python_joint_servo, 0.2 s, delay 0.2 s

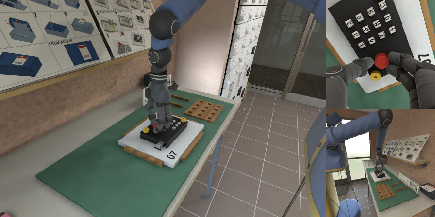R joints 112 28 -127 120 -58 4 27, 633 -119 87, -1 0 -100, -87 49 1, 28, tips 0 -26 177, 15 25 179, -15 24 179. Torso joints 715. Base. Camera 289 493 522, 41 -79 -46, -87 -49 6
arm.servo_j([1.950, 0.494, -2.212, 2.102, -1.019, 0.072, 0.464])
arm.gripper.move(0.028)
arm.move_thumb(0.000, -0.026, 0.177)
arm.move_index(0.015, 0.025, 0.179)
arm.move_middle(-0.015, 0.024, 0.179)
torso.move(0.715)
base.move(0.000, 0.000, 0.000)

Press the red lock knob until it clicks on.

arm.gripper.move(0.038)
arm.move_thumb(0.000, -0.031, 0.177)
arm.move_index(0.015, 0.030, 0.179)
arm.move_middle(-0.015, 0.029, 0.179)
